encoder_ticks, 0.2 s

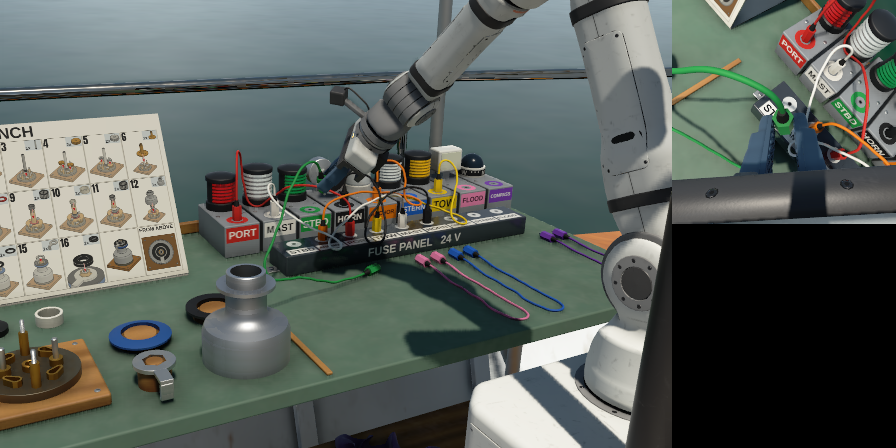R joints -10 18 117 77 12 60, 640 145 1037, 61 32 -73, 72 -60 35, 16. Torso joints 497. Camera -517 771 1429, 82 -46 -34, -48 -88 3
1939,2258,3376,2925,2189,2727,16,497

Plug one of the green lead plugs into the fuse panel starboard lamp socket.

1958,2325,3319,3003,2248,2835,0,497
